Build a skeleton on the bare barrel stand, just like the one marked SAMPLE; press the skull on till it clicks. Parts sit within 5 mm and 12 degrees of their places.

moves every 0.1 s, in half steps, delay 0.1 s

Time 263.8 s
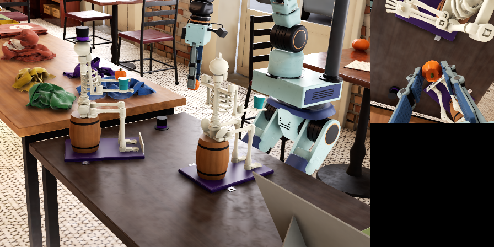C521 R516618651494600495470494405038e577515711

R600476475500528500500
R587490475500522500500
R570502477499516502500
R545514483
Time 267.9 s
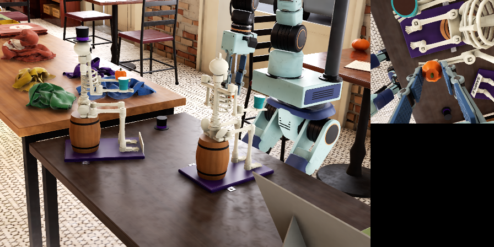C521 R544624647492600496420491441038e590511715

R499500502498518499500
R500502500498516499500
R500502500500516500500
R500500500500516500500
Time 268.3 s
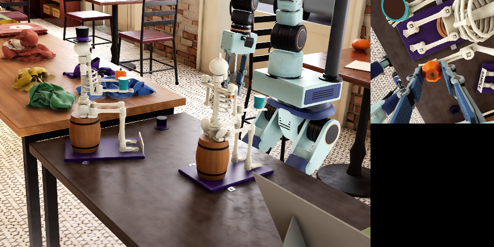C521 R544624647492600495413490452038e590510715

R500500500499516497500
R500500500499516497500
R499500502498516499500
R500500500498518499500
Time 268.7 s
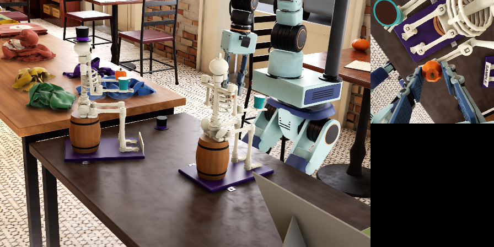C521 R544624647492600496408491463038e590511715

R500500500498518499500
R500502500498516499500
R500500500498516499500
R500500500498516499500
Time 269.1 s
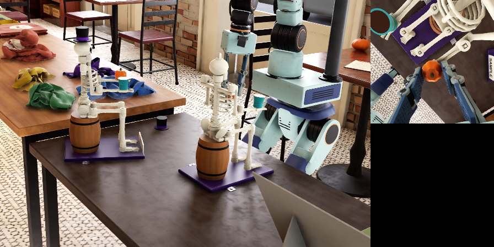C521 R544624647492600495404491475038e590511715

R500500500498516499500
R500500500499516497500
R500500500499516497500
R500500500500516500500
